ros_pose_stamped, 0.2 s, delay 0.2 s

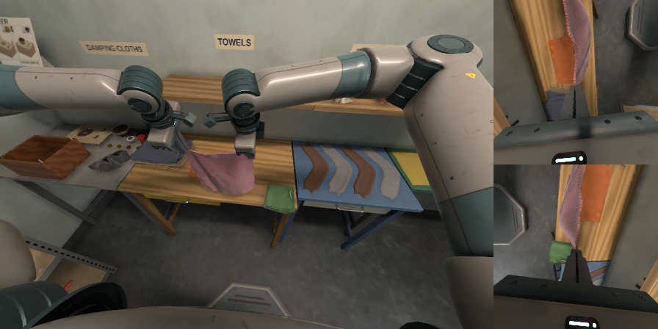R 534 33 1098, 34 -7 -94, 94 -1 34, 3. L 536 270 1097, 34 6 -94, -94 0 -34, 3. Base. Camera 135 10 1486, 67 7 -74, 10 -100 0
right_pose: {position: {x: 0.5338, y: 0.0330, z: 1.0980}, orientation: {x: 0.704, y: 0.688, z: 0.097, w: 0.147}}
right_gripper: {position: 0.0027}
left_pose: {position: {x: 0.5357, y: 0.2702, z: 1.0967}, orientation: {x: -0.699, y: 0.693, z: -0.100, w: 0.146}}
left_gripper: {position: 0.0025}
base: {forward: 0.0000, left: 0.0000, turn_left: 0.000}

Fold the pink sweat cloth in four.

right_pose: {position: {x: 0.4961, y: 0.0332, z: 1.0904}, orientation: {x: 0.703, y: 0.689, z: 0.096, w: 0.146}}
right_gripper: {position: 0.0000}
left_pose: {position: {x: 0.4972, y: 0.2703, z: 1.0897}, orientation: {x: -0.698, y: 0.694, z: -0.100, w: 0.146}}
left_gripper: {position: 0.0000}
